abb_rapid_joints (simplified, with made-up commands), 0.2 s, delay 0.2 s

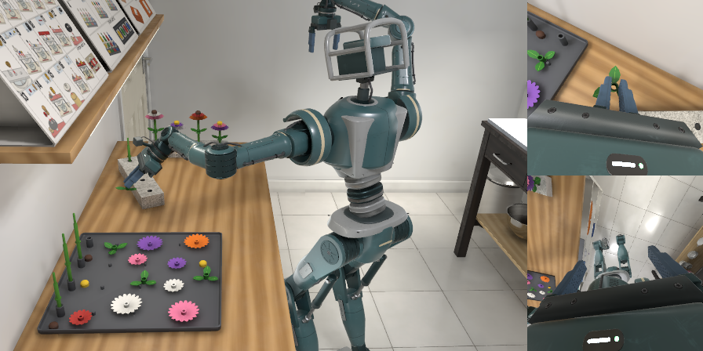R joints 160 15 -131 67 -26 108 -143, 395 -132 485, 0 0 -100, 0 -100 0, 110. L joints 84 100 -90 101 -136 76 85, 356 694 126, 19 70 -69, 96 -27 -1, 15. Torso joints 386. Base. Camera -1088 1168 899, 73 -51 -45, -56 -83 4
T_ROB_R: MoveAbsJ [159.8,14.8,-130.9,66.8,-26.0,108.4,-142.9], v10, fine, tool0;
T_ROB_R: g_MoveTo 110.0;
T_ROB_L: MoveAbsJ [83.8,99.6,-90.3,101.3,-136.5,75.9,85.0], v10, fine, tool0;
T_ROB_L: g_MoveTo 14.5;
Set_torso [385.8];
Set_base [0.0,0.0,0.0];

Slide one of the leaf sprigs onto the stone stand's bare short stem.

T_ROB_L: MoveAbsJ [83.8,93.0,-86.3,100.7,-133.9,71.1,74.2], v300, fine, tool0;
T_ROB_L: g_MoveTo 0.1;
Set_base [-0.1,0.0,0.0];
